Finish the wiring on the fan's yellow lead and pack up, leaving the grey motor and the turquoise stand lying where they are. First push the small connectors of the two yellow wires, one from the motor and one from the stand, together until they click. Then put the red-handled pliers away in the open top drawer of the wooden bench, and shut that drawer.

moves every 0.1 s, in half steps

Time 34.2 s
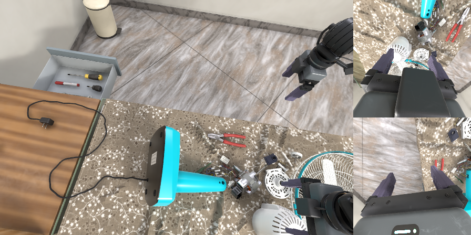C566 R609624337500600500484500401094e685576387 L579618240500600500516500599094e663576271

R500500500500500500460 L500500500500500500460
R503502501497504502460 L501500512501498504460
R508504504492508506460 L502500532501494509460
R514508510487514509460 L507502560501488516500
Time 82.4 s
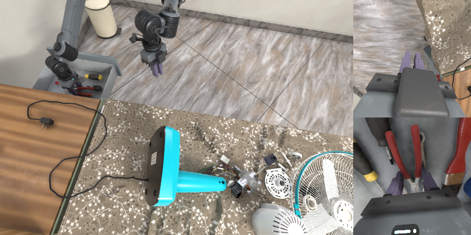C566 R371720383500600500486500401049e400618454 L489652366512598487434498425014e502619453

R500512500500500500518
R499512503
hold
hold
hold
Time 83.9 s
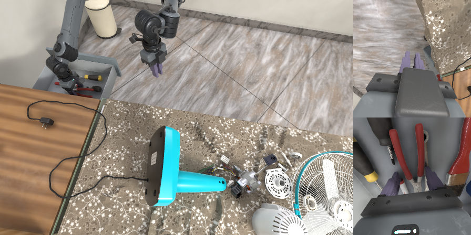C566 R371720383500600500486500401067e400618454 L489652366512598487434498425014e502620453

R500426500e499506542
R500404500
R498394501
R500394500500498500500
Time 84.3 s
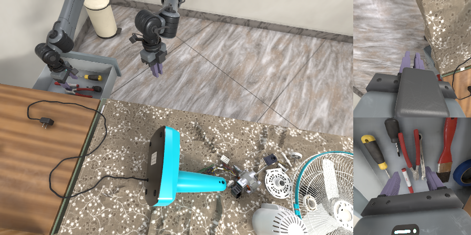C566 R371700383500600500486499401067e399620464 L489652366512598487434498425014e502619453

R501406504501494502500
R502422513501490504500
R500450524498482508500
R499474534499474513500
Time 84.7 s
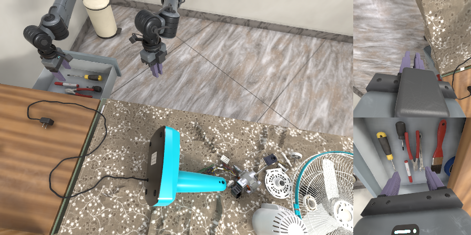C566 R371683386496600498494498400067e390620473 L489652366512598487434498425014e502619453

R498486540498470516500
R498488540496468515500
R500488539497468514500
R500488539498470516500
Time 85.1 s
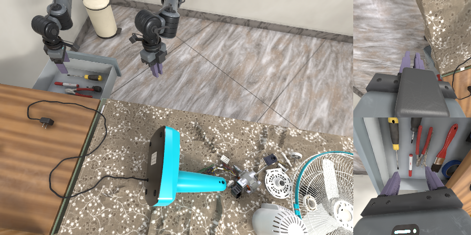C566 R371680395485599494518497402067e379618486 L489652366512598487434498425014e502619453

R499488537497470517500
R499488537496468515500
R499488537497468514500
R500488536496470515460
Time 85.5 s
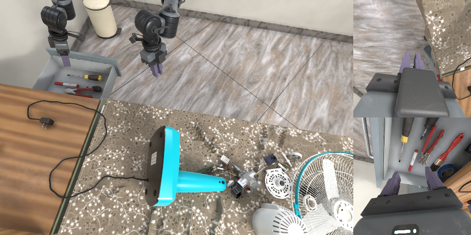C566 R371678402476596488539498408067e363611495 L489652366512598487434498425014e502619453

R501490538493470514460
R504492541490470514460
R507496543487472513500
R505498543485474513460
